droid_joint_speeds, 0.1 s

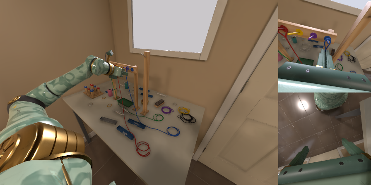R joints 94 46 -88 123 -130 110 -139, 412 -173 128, 0 0 -100, 0 100 0, 110. L joints 132 107 -99 118 -130 62 8, 478 555 348, 89 16 -42, 17 -99 -1, 3. Torso joints 282. Base. Head 48 30. Camera 150 67 542, 58 64 -50, 74 -67 0

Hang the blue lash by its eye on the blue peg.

[0.00, 0.00, 0.00, 0.01, 0.00, 0.00, 0.00, 0.00, -0.08, -0.20, -0.20, -0.22, -0.05, -0.31, 0.22, 1.00, 0.000, 0.000, 0.000, 0.00, 0.00, 0.00]
